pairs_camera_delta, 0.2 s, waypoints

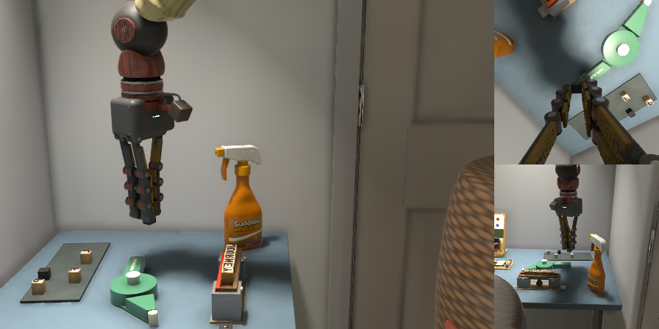R -161 67 866, -1 96 27, -57 22 -79, 15. Base. Camera 381, -1 -97 -24

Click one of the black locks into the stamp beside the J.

position x=+49 y=+4 z=-15 rotation rx=+2.1 ry=+18.9 rz=+2.5 grip=-15
